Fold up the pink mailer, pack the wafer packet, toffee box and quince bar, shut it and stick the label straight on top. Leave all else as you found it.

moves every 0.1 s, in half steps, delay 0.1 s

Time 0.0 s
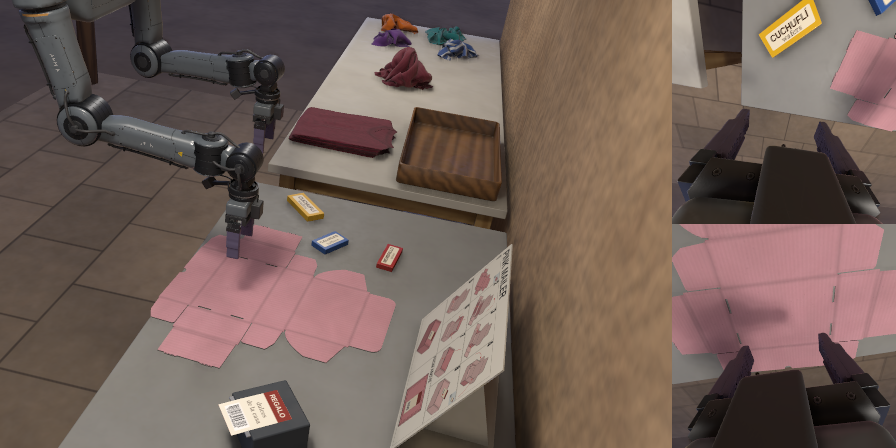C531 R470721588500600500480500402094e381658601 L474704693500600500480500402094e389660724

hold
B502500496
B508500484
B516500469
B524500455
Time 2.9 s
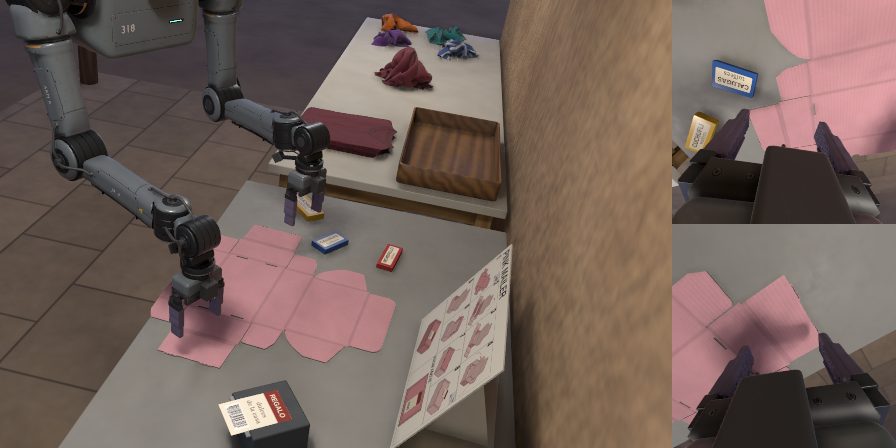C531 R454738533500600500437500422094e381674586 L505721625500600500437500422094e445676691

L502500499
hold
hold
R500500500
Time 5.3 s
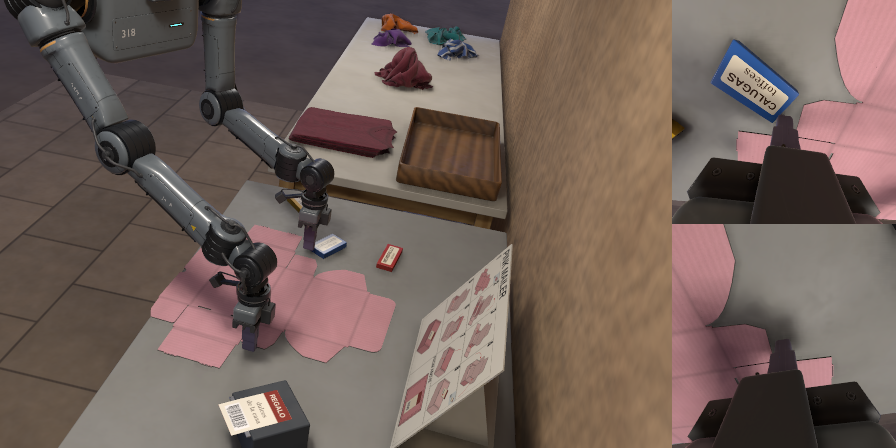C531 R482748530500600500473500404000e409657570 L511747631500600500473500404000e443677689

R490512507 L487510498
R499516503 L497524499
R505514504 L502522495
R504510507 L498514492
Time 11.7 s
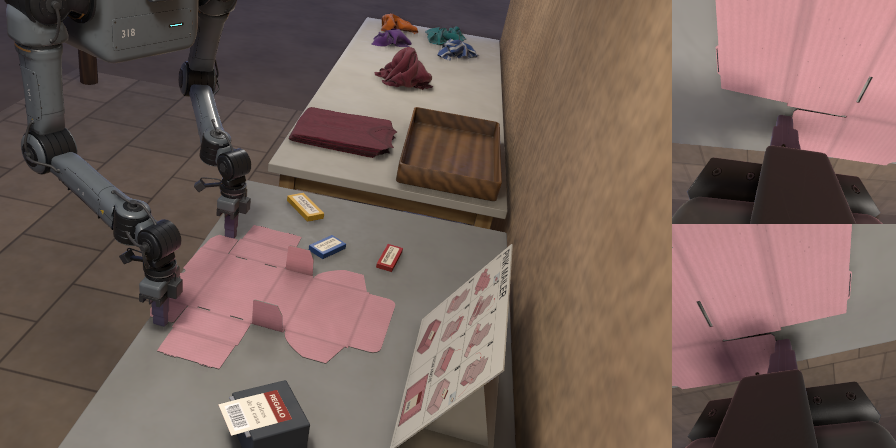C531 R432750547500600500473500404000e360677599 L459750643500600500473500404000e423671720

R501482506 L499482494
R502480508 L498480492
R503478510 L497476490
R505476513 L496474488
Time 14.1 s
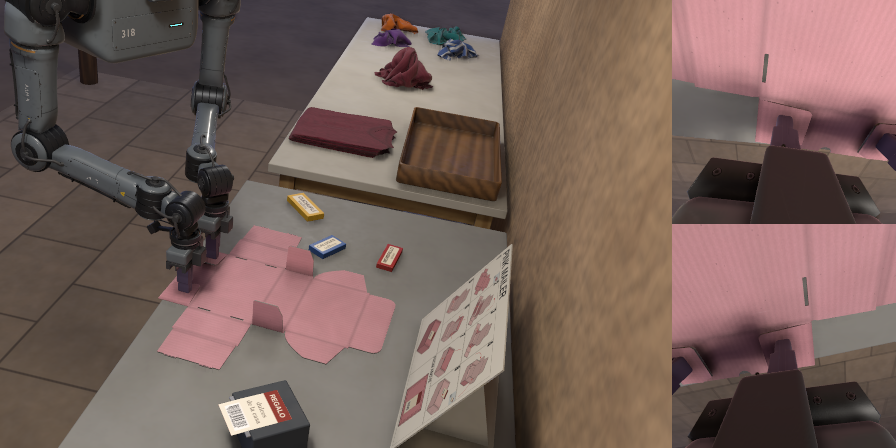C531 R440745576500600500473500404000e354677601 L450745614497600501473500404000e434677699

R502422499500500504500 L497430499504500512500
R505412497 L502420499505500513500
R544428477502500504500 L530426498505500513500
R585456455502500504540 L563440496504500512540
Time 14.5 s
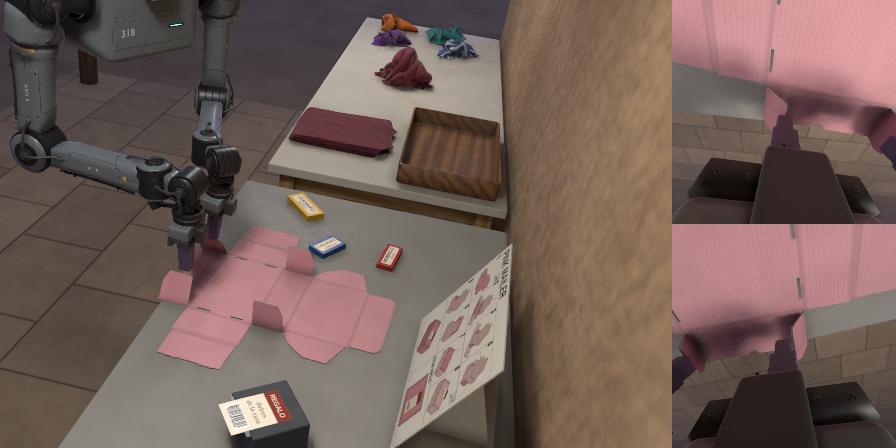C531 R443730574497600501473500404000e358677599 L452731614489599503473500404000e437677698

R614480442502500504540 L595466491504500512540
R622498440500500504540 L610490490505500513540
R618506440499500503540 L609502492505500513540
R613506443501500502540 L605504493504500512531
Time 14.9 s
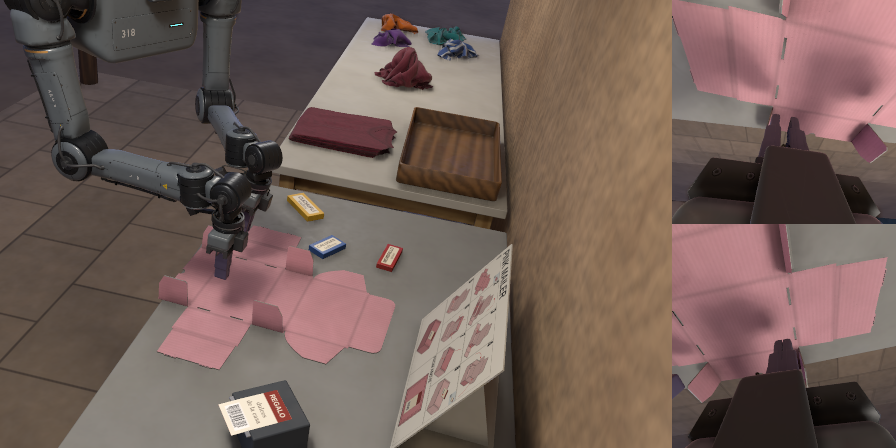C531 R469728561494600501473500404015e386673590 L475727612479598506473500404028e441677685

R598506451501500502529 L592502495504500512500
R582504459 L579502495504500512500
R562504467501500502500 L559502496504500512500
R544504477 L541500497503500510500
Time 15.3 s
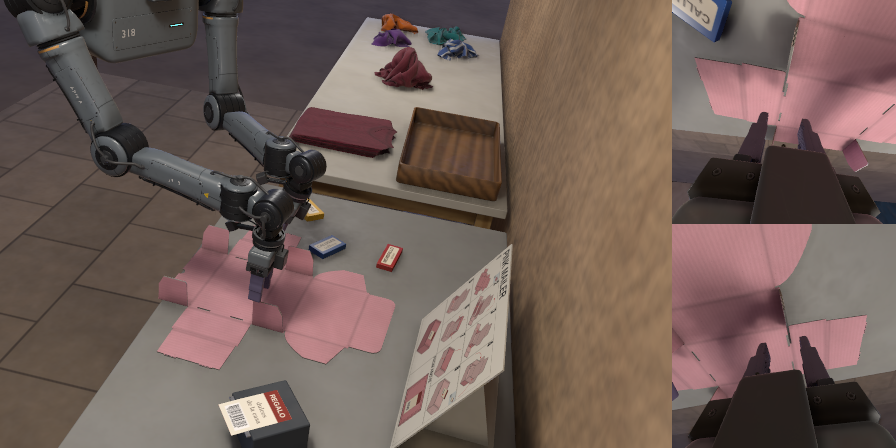C531 R489729552492600503473501404044e408662582 L493728611469595509473500404044e449674673

R525502487498500501500 L521500498501500506500
hold
L497502504
hold
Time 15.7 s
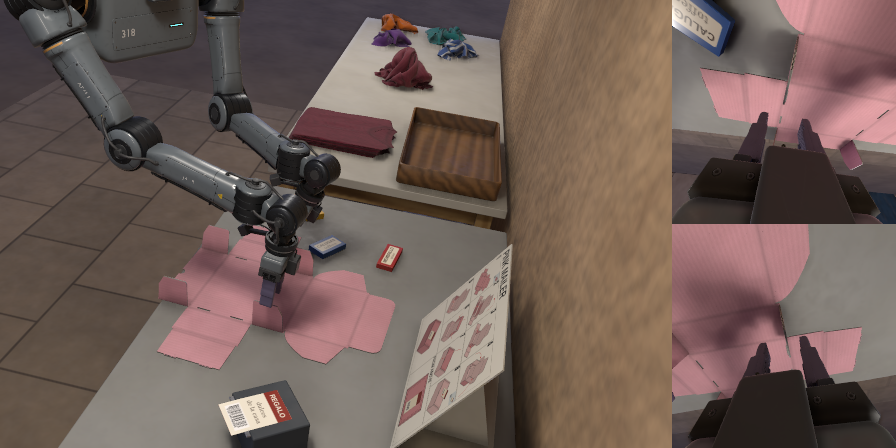C531 R490730551491600502473500404044e411659580 L495728611467594509473500404044e452673671

R500506500
R498530501
R495554503
R496560502
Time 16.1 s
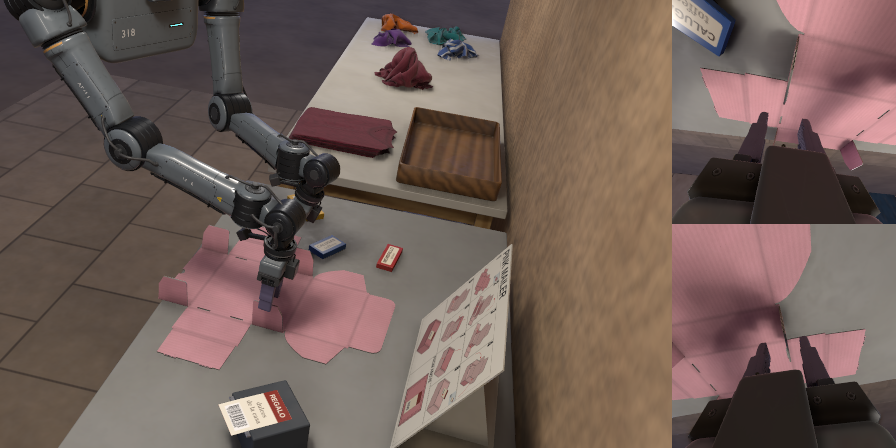C531 R490738551491600502473500404044e412658580 L495728611467594509473500404044e452673671

R500552500500500500460
R502536499500500500460
R502518499501500497460
R500508500
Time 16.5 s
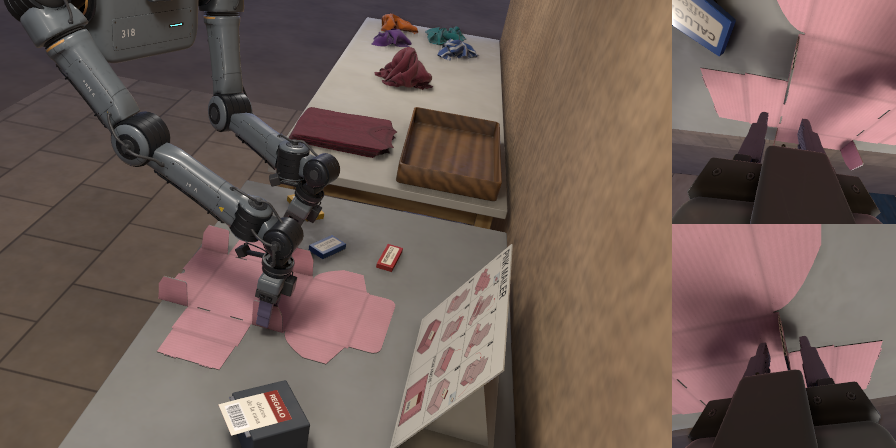C531 R490745551492600503473500404044e416655579 L495728611467594509473500404044e451673671

R498504501500500500500
hold
R502498499500500500469
hold
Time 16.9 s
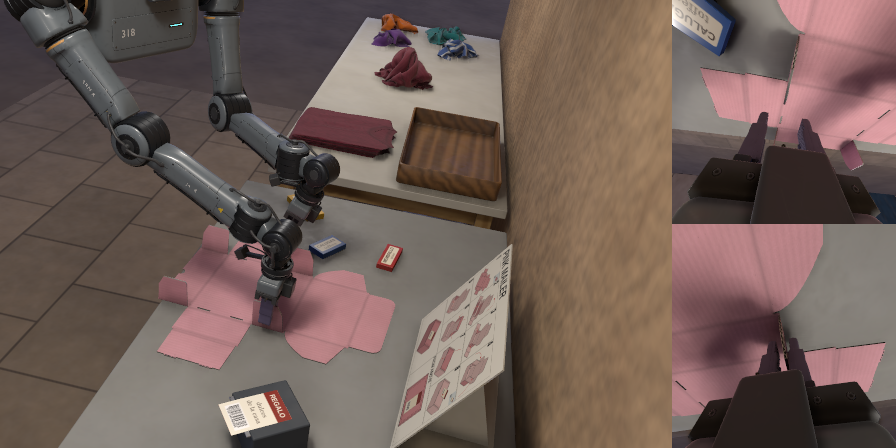C531 R490745551492600503473500404007e416655579 L495728611467594509473500404044e451673671

hold
hold
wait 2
R498498501498500492500 L498500501
R496494502494500480500 L496500502
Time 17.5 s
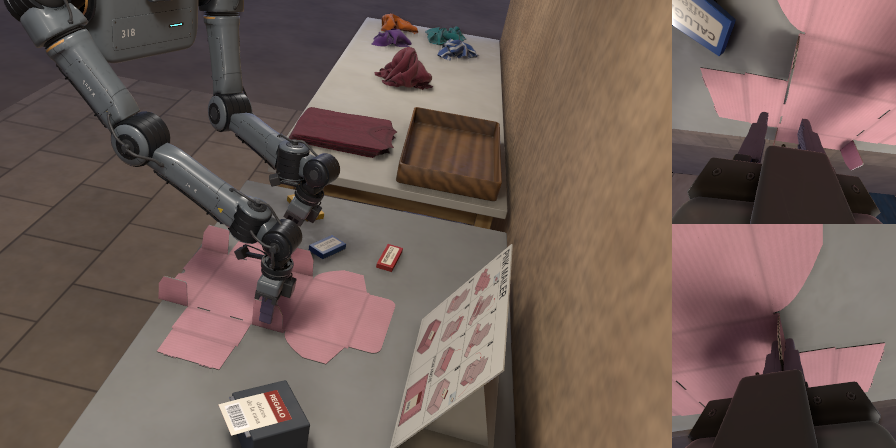C531 R490744551496600501473500404006e414657579 L495727611467594509473500404044e451673671

R490494503492500472500
R488492504490500467500 L496500502
R488490504489500463500
R488492504488500459500
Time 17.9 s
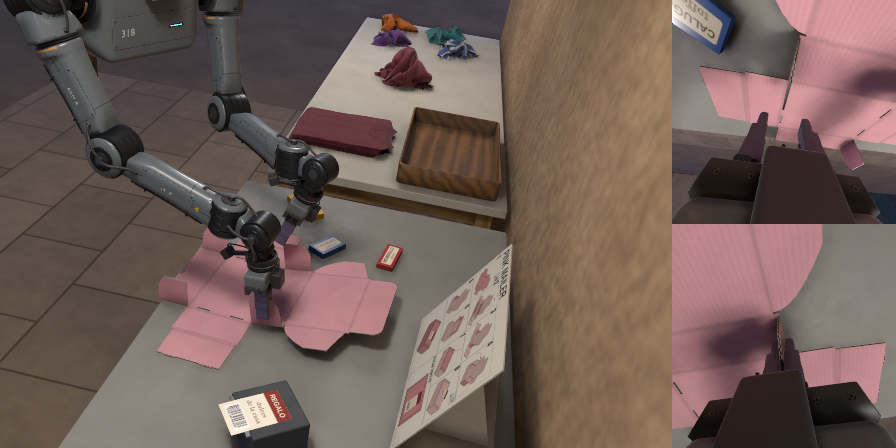C531 R488742552517598495473500404006e396669586 L494727611467594509473500404044e451673671

R488494504488500459500
R487494505489498458500 L498504501
R486494503488498456500 L494518501
R484496504487500457500 L490534503
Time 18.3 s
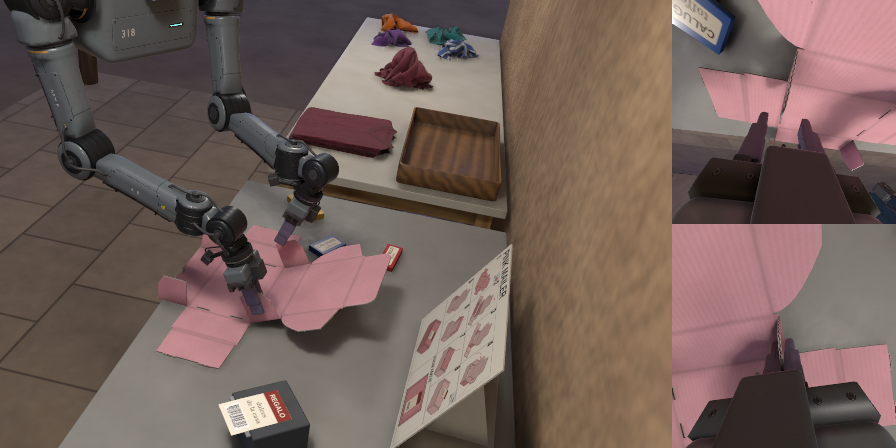C531 R485740553549586487473500404006e378675595 L493730611467594509473500404044e450673671

R484496504488500459500 L488542502
R487498505488500459500 L488542502500500500460
R488500502489500463500 L488540502500500500460
R488500502491500471500 L488538504500500500460
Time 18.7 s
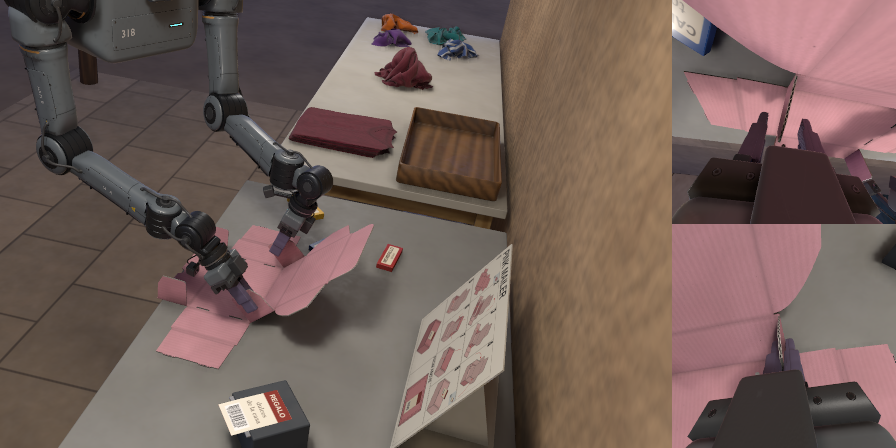C531 R482740553570568480473500404006e366677602 L491739612467594509473500404044e448673671

R494500501495500482500e483500516 L493524504
R498500501
L502498499499500498464
hold
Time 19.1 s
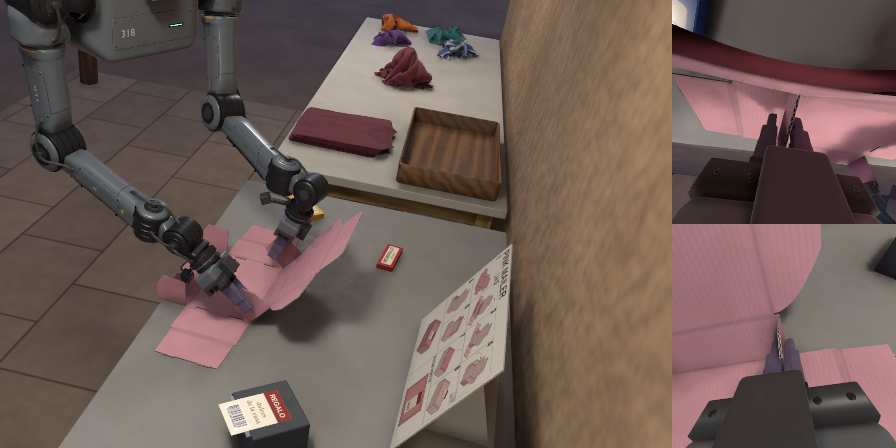C531 R481739554573565479473500404006e364677604 L490741612467594509473500404007e447673671

L500500500
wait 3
R500502500499500498538
hold
R500500500
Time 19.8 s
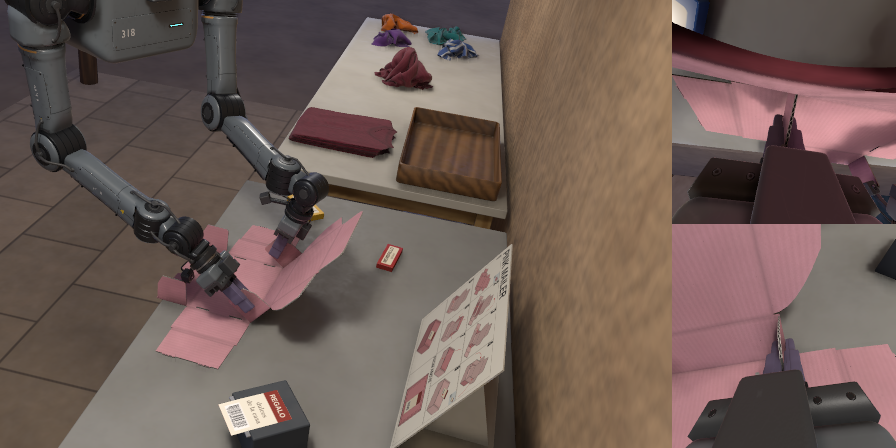C531 R481740554574565480473500404006e364677603 L490741612467594509473500404006e447673671

hold
hold
hold
hold
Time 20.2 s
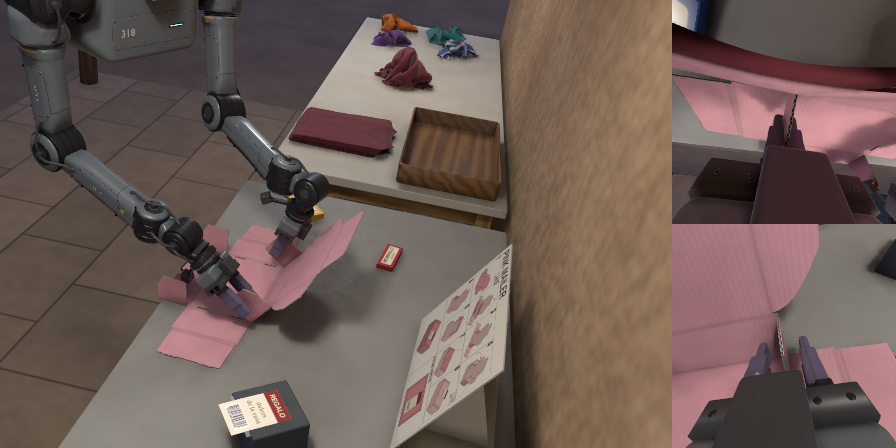C531 R481740554574564479473500404044e363677603 L490741612466594509473500404006e447673670

hold
R488490504 L500502500500500496500
R469472510 L498504501497500490500
R455458513499500498500 L495508503494500480500
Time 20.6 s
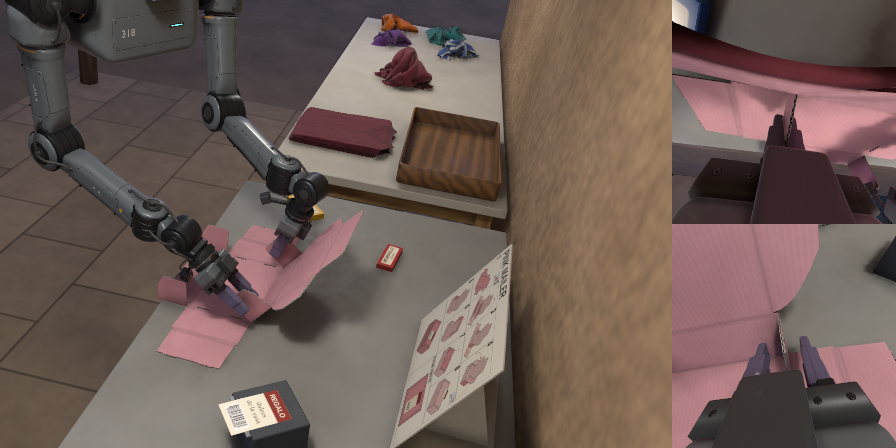C531 R477735555574564479473500404044e360677605 L490742612471595508473500404006e446674672

R453446513499500494500 L490510503492500468500
R443446516497500490500 L488512504490500460500
R425456521496500488500 L488514504488500456500
R409474525497500490500 L487516505488500456500
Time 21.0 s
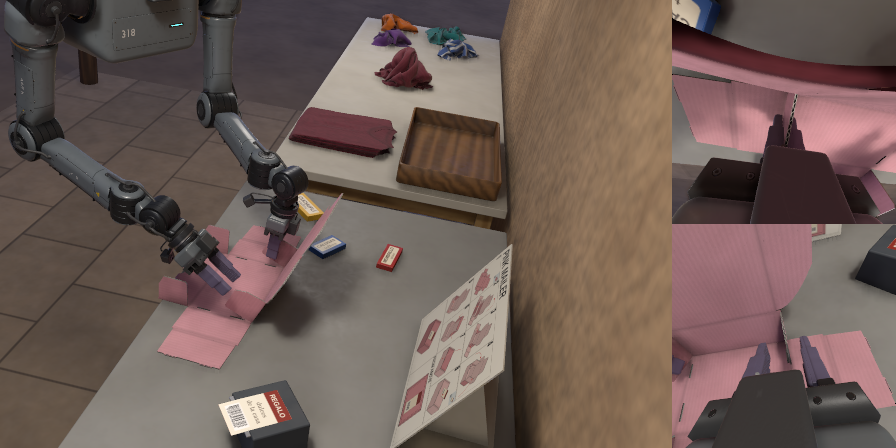C531 R465726558578559478473500404044e344674612 L488744613496600501474500404006e441677685

R406494527499500489500 L488518504488500456500e516504582
R415504522498500488500 L492518502488500459500
R427506520496500488500 L495514503489502463500
R440504515496500488500 L498510501493502474500
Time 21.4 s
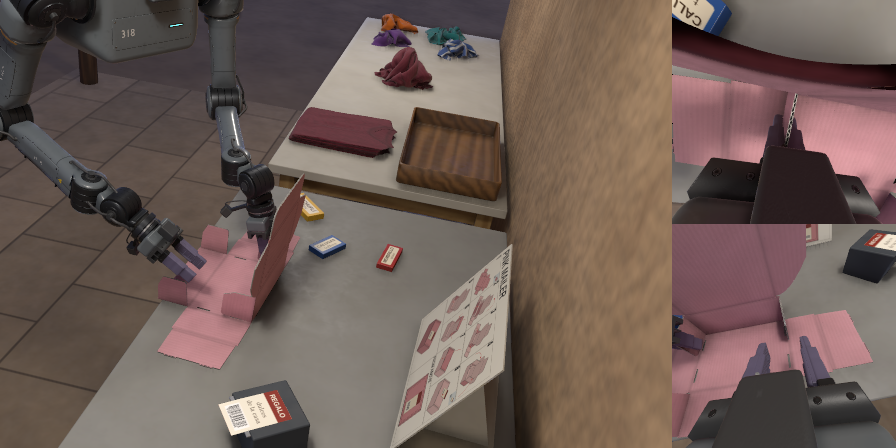C531 R444725564583552477473500404044e327667618 L485747614529595492473500404006e447677700

R455504513496500488500 L500506500496500488500
R472502508498500492500
R488500504
R498500501499500498500
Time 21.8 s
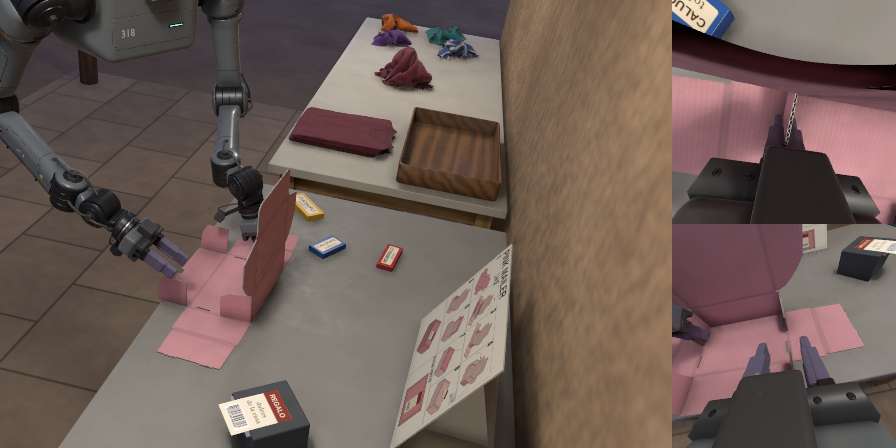C531 R439726565585547476473500404044e321663620 L485748614531595491473500404006e448676701

hold
hold
R503532496500498500500e515510494
R504562495
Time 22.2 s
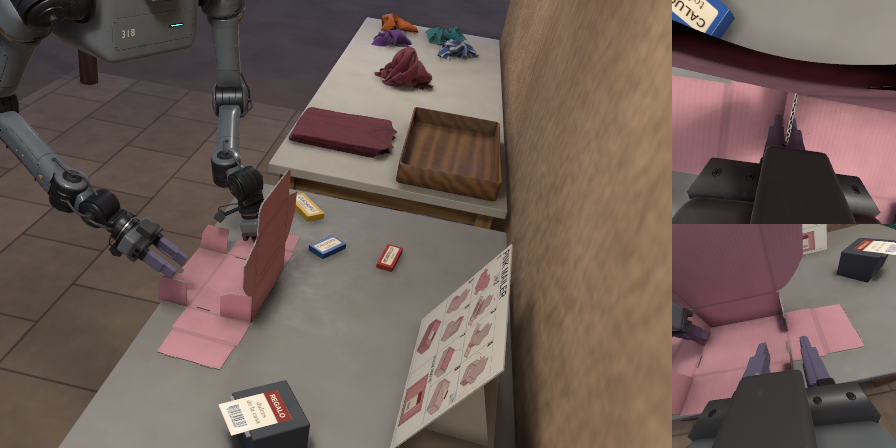C531 R439728565585547477474500404044e323664620 L485748614531595491473500404006e448676701

R509564495
R510554497500500500460
R508538498501500502460
R504522500501500502460
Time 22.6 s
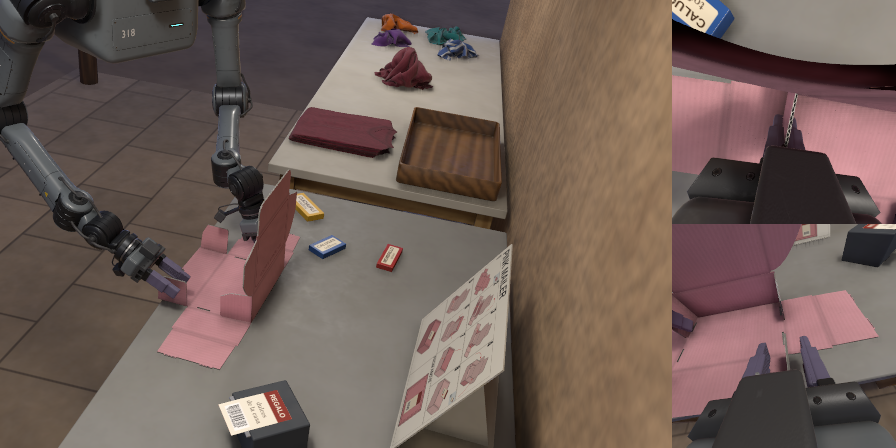C531 R441741564585547477474500403044e328668616 L486748613531595491473500404006e448676701

R502510499
hold
R500500500500500500462
R500500500
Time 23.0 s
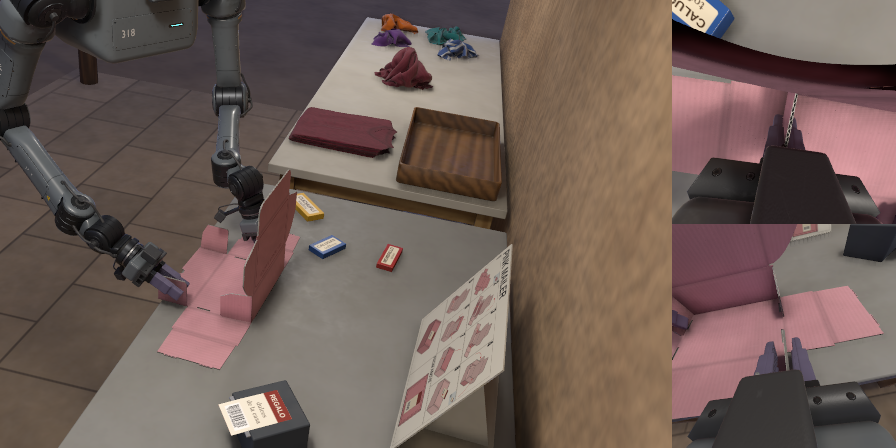C531 R441741564585547477474500403009e329668616 L486748613531595491473500404006e448676701

hold
hold
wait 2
R502500499502500508500
R505500497504500516500
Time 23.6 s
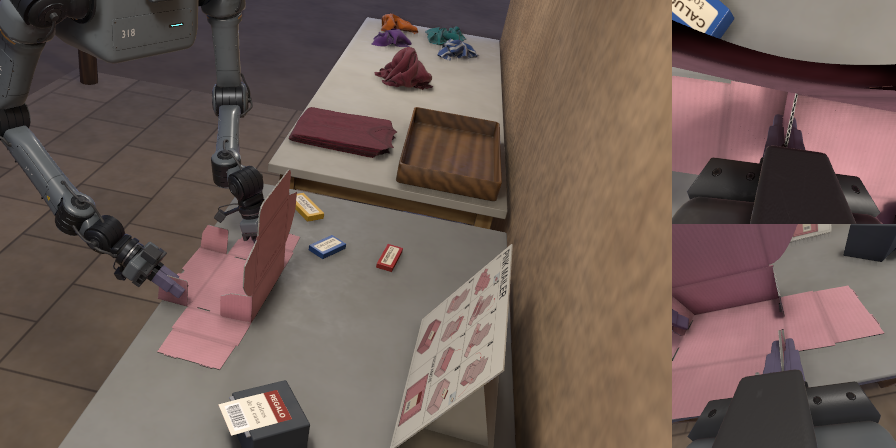C531 R442741564583551478474500403006e329668616 L486748613531595491473500404006e448676701

R507500496507500526500
R512500496509500534500
R513502495510500540500
R516502496513500545500
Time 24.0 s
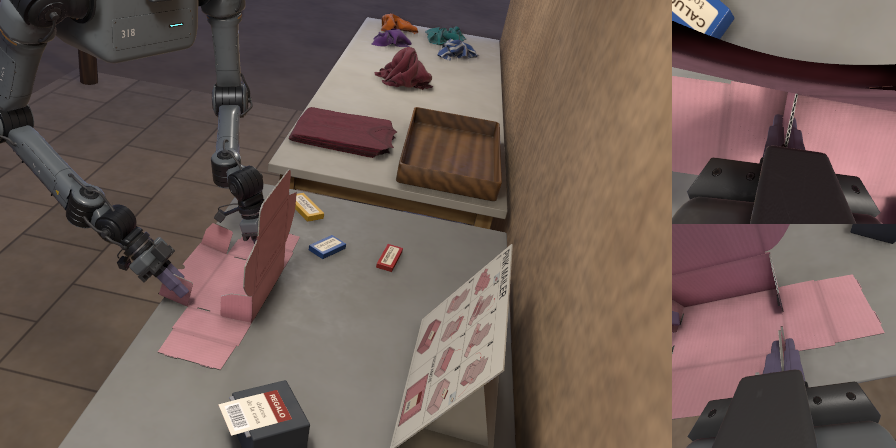C531 R444741563567572482475500403006e332670615 L486748613531595491473500404006e448676701

R518504495515502551500
R518506495514502553500
R518508495514500553500
R516510496514500553500
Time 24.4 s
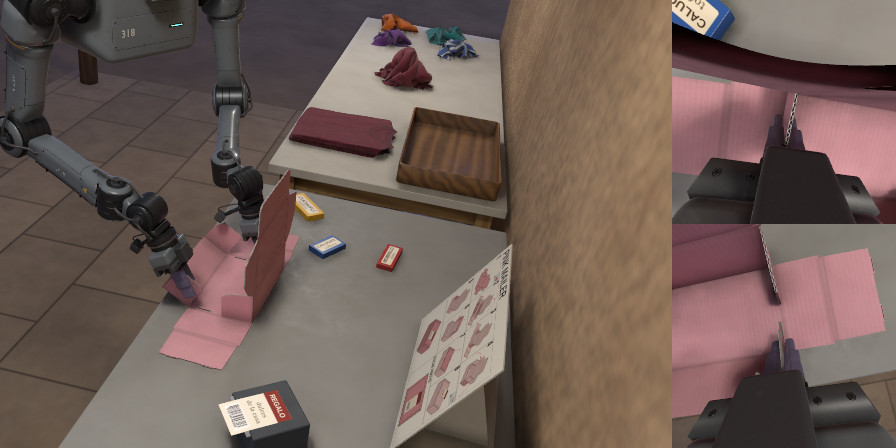C531 R448742563539592490475500403006e347675608 L486748613531595491474500404006e448676701

R516514496514502553500
R516516496514502552500
R514518497513500547500
R514520497512500544500
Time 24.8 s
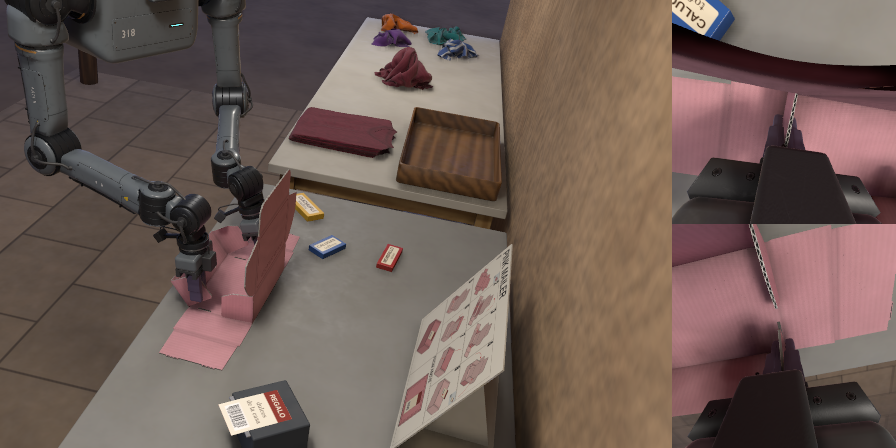C531 R451743562500600500474500403006e368677596 L486748613531595491474500404006e448676701

R512522498510500540500
R511524499510500536500
R509524500508500532500
R504524500508500528500
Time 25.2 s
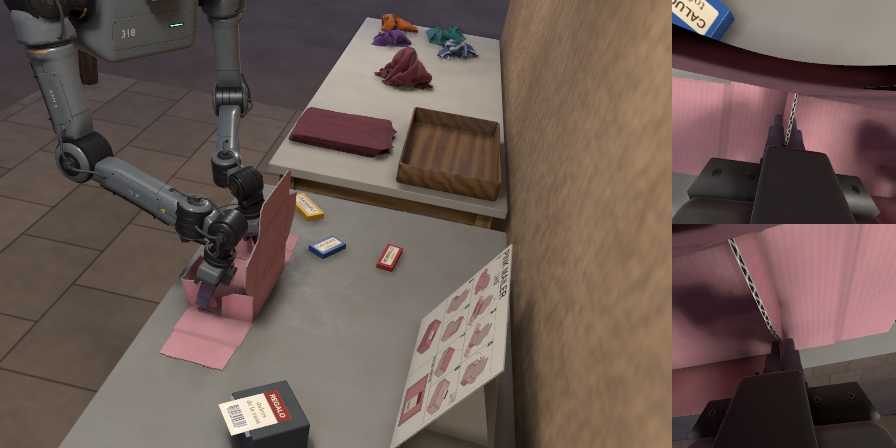C531 R454746561468594509474500403006e387673587 L486748613531595491474500404006e448676701

R503524501506500520500
R499524503504500512500
R496522502
hold
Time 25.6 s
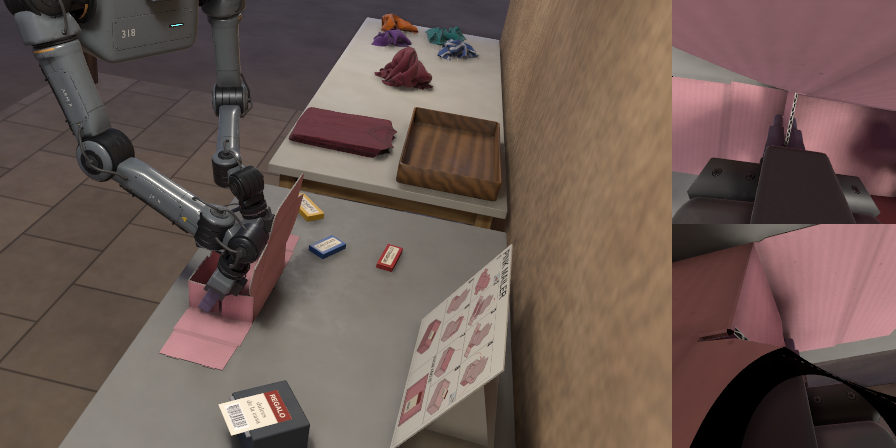C531 R455748561459591511474500403006e396669584 L486748613530595492474500404006e448676701

R493516504499500498500
hold
hold
L498500501499500498530
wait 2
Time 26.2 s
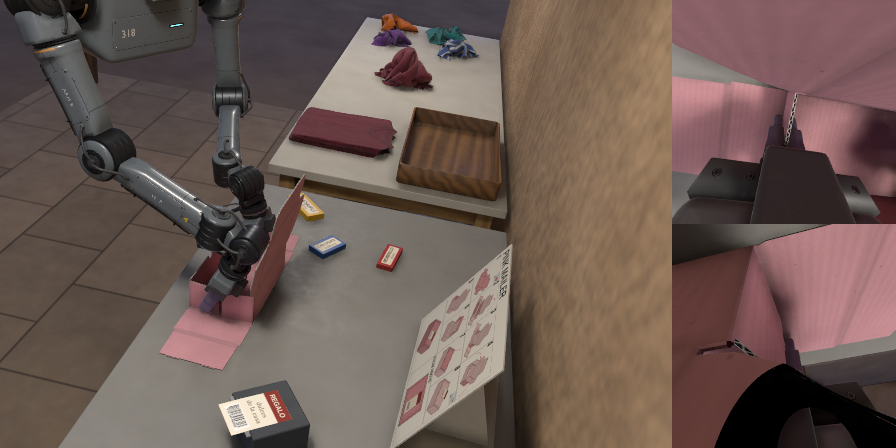C531 R455748561459590511474500403006e397669584 L486748613530595492474500404006e448676701

hold
hold
hold
hold
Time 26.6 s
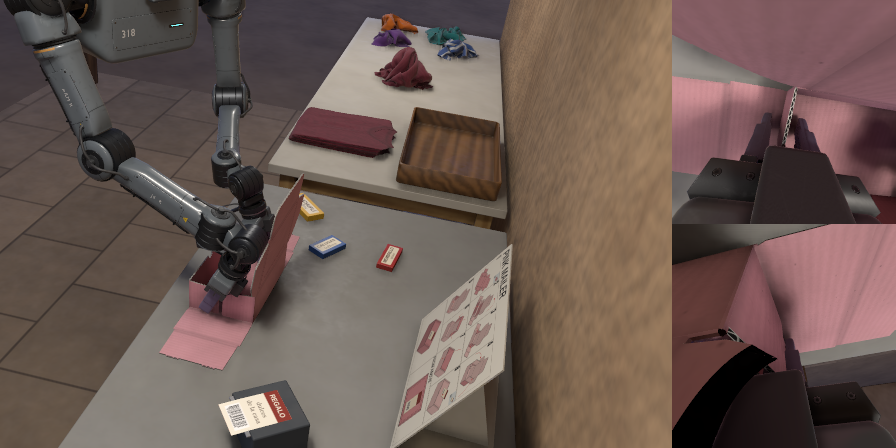C531 R455748561459591511474500403006e396669584 L486748613531595491474500404036e448676701

hold
L499500503
L499492503
L498480501
L496462502501500497500
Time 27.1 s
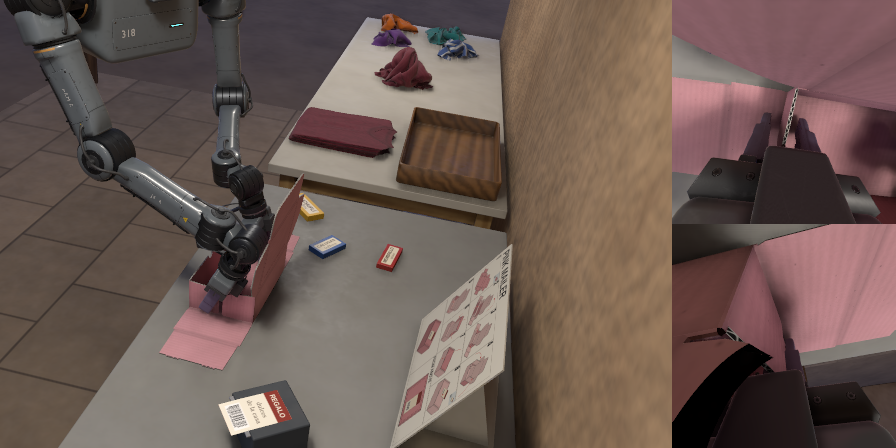C531 R455748561459591511474500403006e396669584 L486746613531595491474500404036e449676702

L497446504
L499426503499500498500
L499416512499500498500
L505426547501500497500
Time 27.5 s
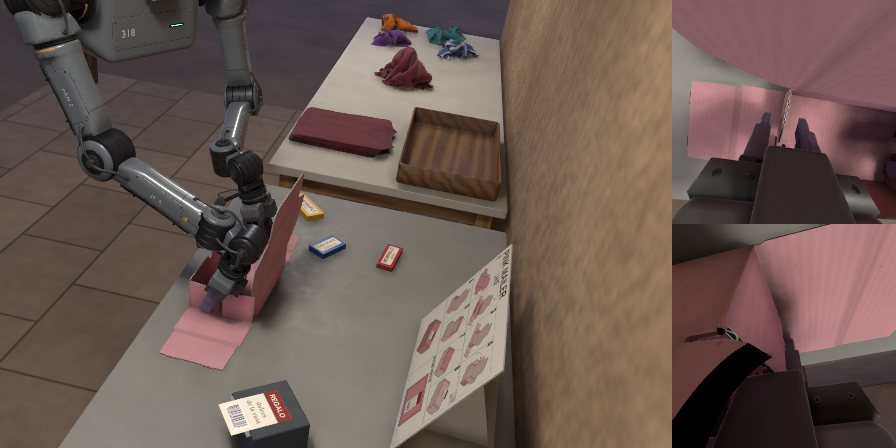C531 R455748561459591511474500403006e396669584 L486730614533594490473499404036e464673704

L513448586501498497464
L519478610
L521502613499500498500
R493514504504500498500 L519512605
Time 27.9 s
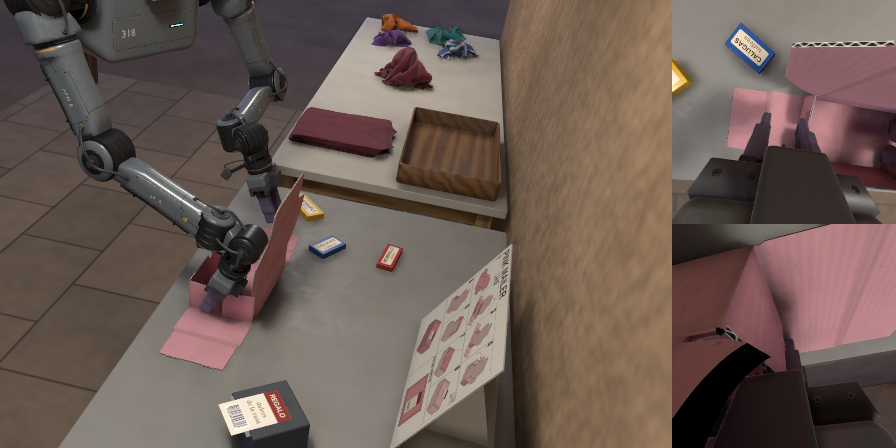C531 R455748561459591511474500403006e396669584 L489723632535593490474500403035e466667724

R493514504505500497500 L519514596499500498500e365492587
R493514504505500497500 L518520581495500498500e342486565
R493514504505500497500 L513536568491498500500e334484533
R493514504505500497500 L508550559489498501500e347484501
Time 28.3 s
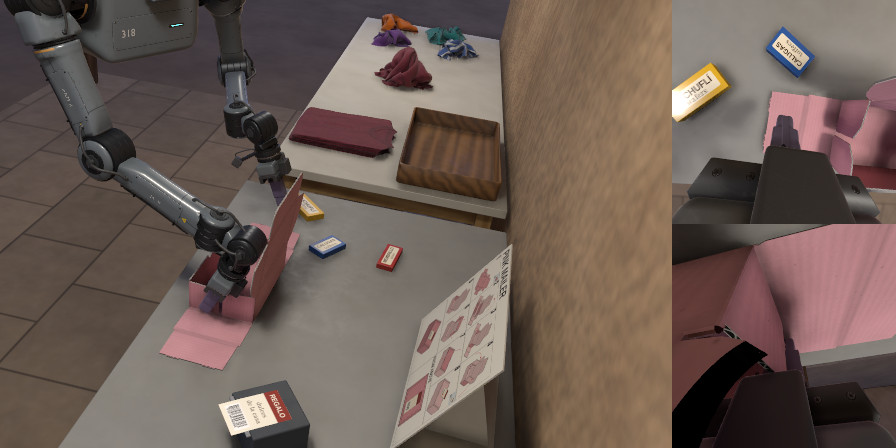C531 R455748561460591514474503404006e396669584 L493727651535593487474497404000e432665737

R493514504505500497500 L501562549488500502500
L493572531484500504500
L490572515482500505500
L490558507480500504500
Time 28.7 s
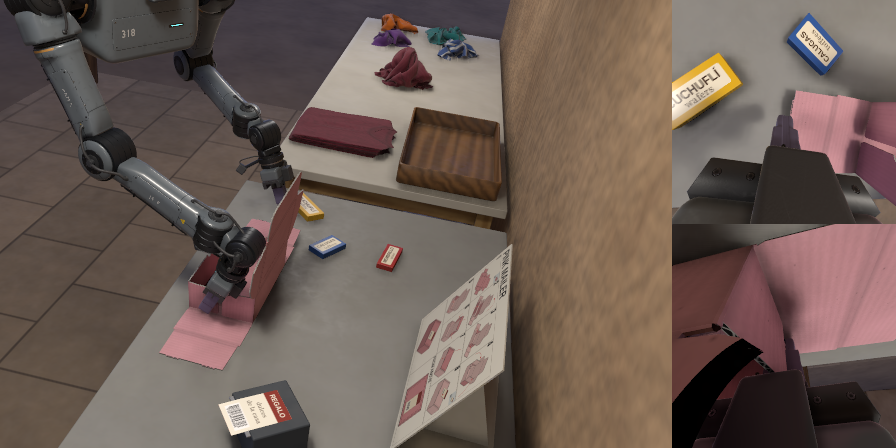C531 R455748560461591516474506404006e397669584 L493742659532592476474484405000e413664732

L491540505482500505500
L493518504
L496504502
hold
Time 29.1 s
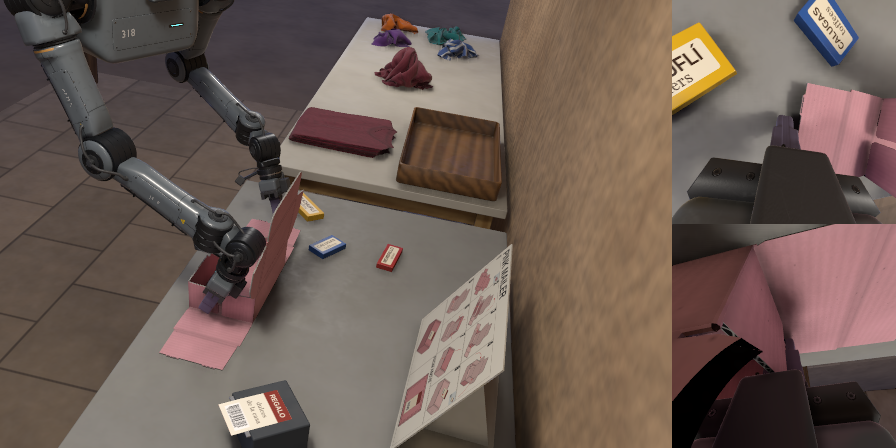C531 R455748560461591516474506404006e397669584 L492747659530590469475476406000e412664731

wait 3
L497500504
hold
L497502504
hold
hold
L495504494500498500500
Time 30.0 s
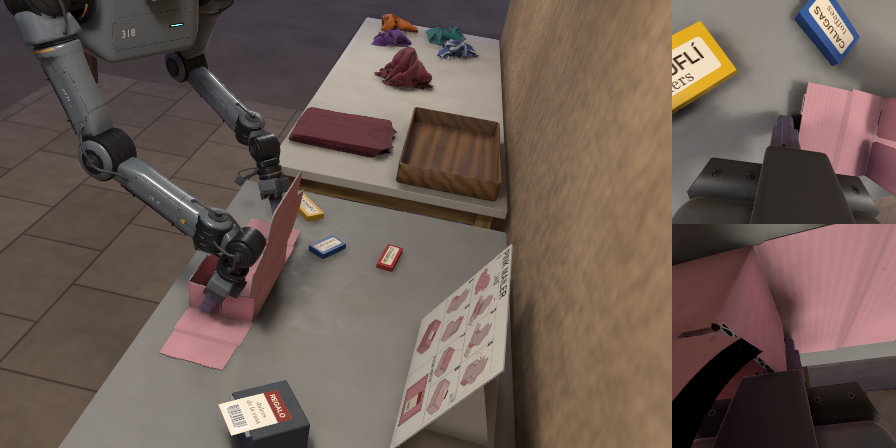C531 R455748560461591516474506404006e397669584 L492748660530590469475476406000e411663731

L492508484
L492508480500498500500
L493500483
R493514504494498501500 L495486487
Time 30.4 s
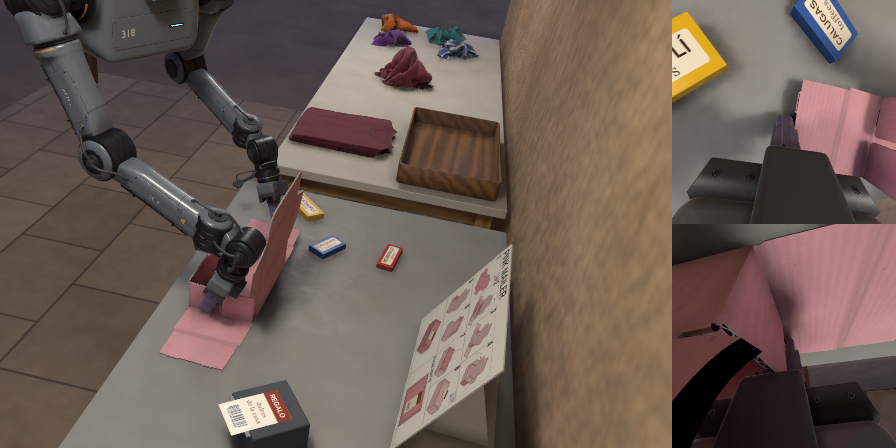C531 R455748560461591516474506404006e397669584 L490749656531590469476476406000e411664729

R494514505489498501500 L494474485
R493514504492500502500 L492468477
L490466469498500501500
L488468461
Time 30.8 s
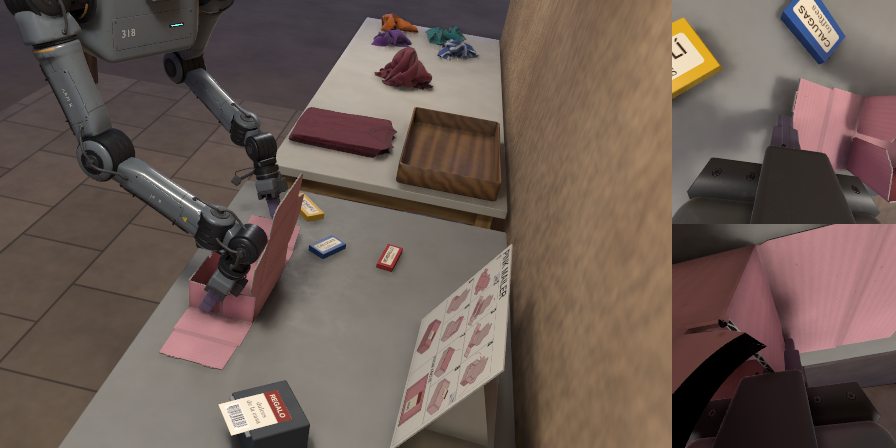C531 R455748561460591511474500403006e396669584 L490742653531590470476477406000e410664728

L487476457
L486482456500500500500
L487488453502500499500
L486494451504500498500
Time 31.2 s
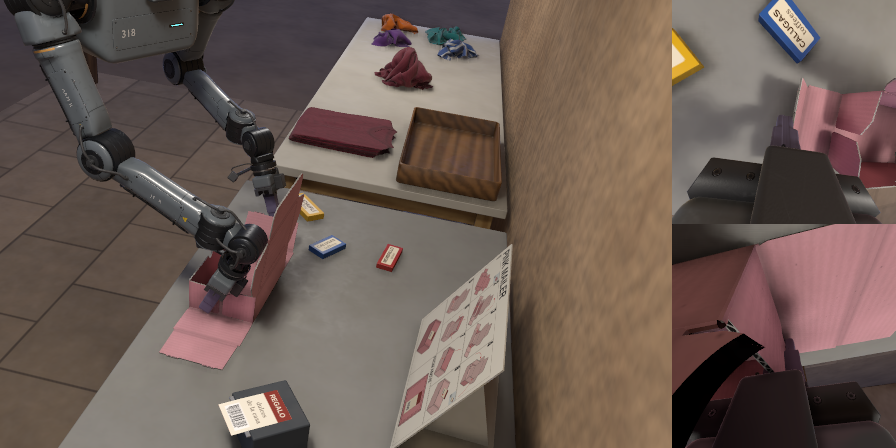C531 R455748561460591511474500403006e396669584 L488738645531590470476477406000e412666726

L487502453504500498500
L490522472504500498500
L493542488504500500500
L497548499504500500500
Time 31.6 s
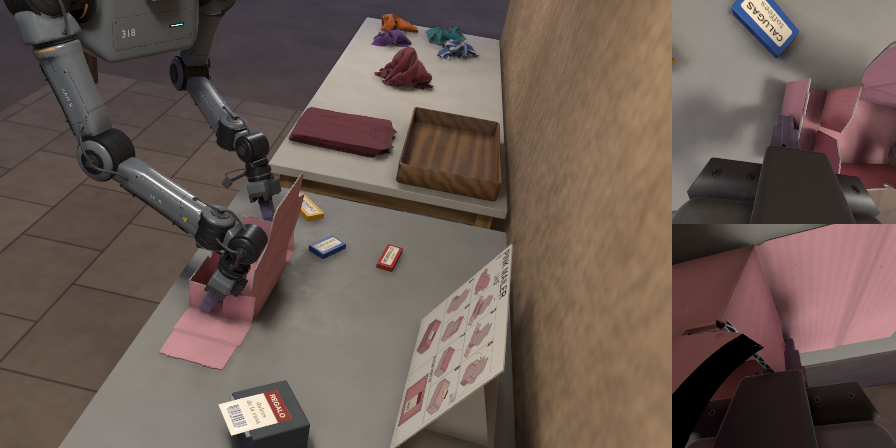C531 R455748561460591511474500403006e396669584 L486740637532591473476480405000e417669722

L497540504504502498500
L496510500504502498500
L494478492504500500500
L492460480505500502500
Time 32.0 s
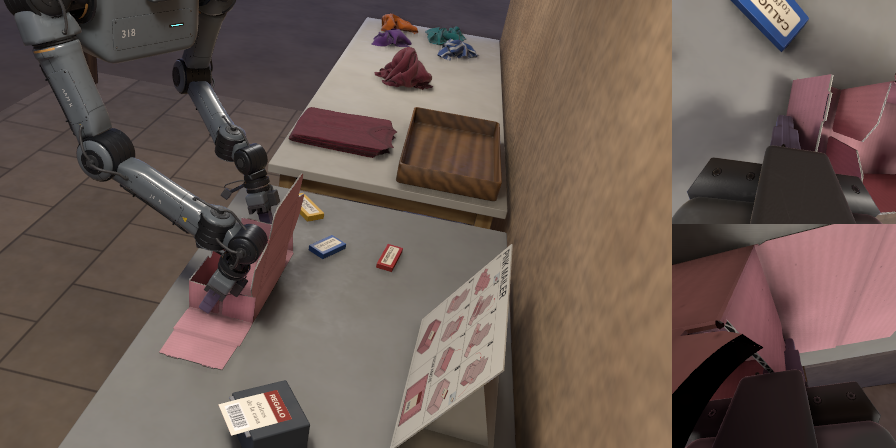C531 R455748561460591511474500403006e396669584 L486744637533592477476484404000e419670721

L490454469506500503500
L488452456509502504500
L485454445512502505500e615524465
R493516504 L481464438514502506500
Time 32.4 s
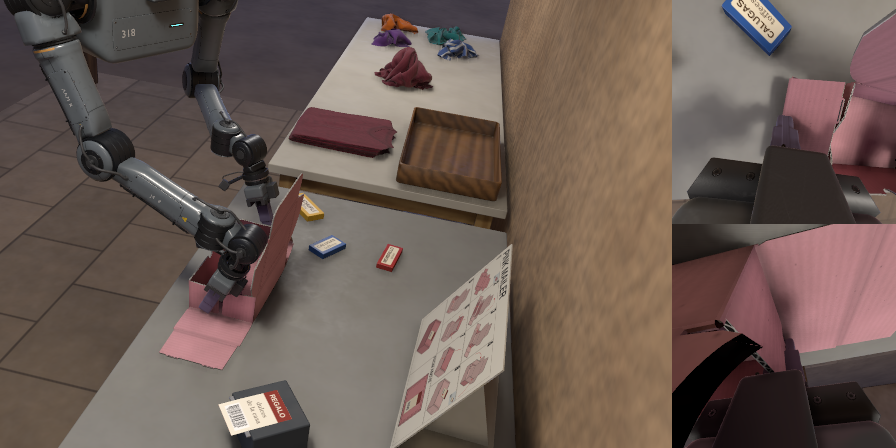C531 R455748561460591511474500403006e396669584 L484735631530594482476489404000e435674717

R493518504 L481476438514500506500
L484488439514500509500
L485498440514500509500
L484500439508500507500
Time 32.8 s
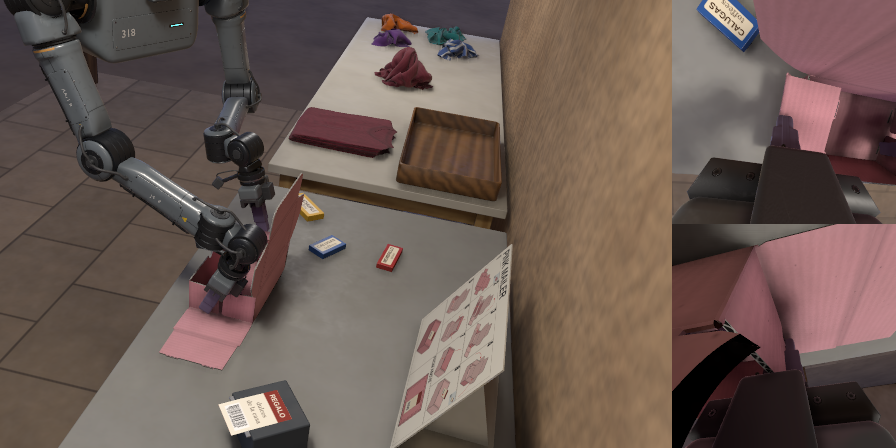C531 R455748560460591511474500403006e396669584 L481729617525597492475498403000e460674700

L484504439503500505500
L484514443501500506500
L484522452502500508500
L489532470504500507500
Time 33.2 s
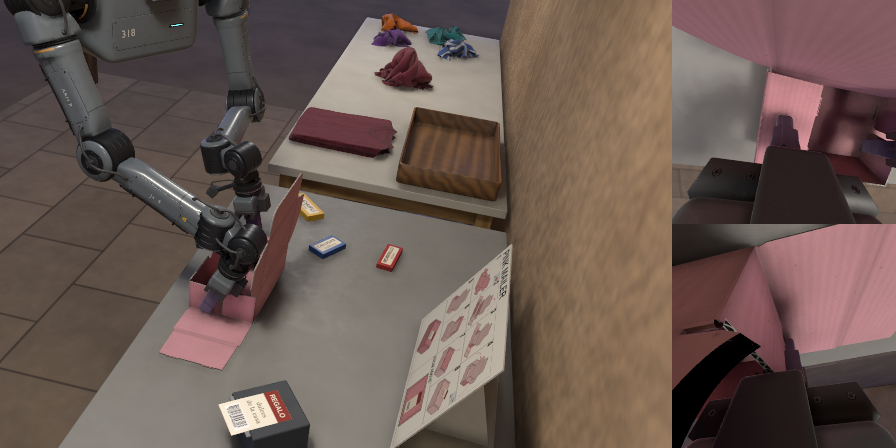C531 R455748560460591511474500403006e396669584 L477731603519598496475501403000e455675687

L494538485
L495526496501500502500
hold
hold
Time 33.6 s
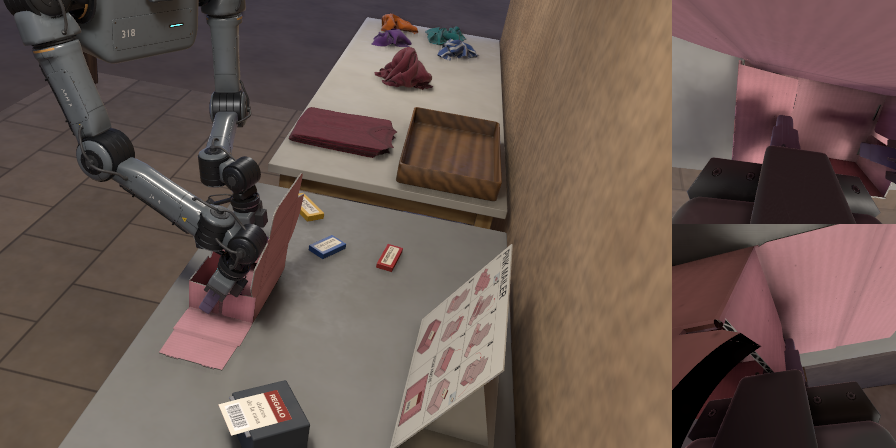C531 R455748560460591511474500403006e396669584 L477737601517598497475502403000e449676683

hold
L501522506503500492500
L501544511504500482500
L502546517504502478500
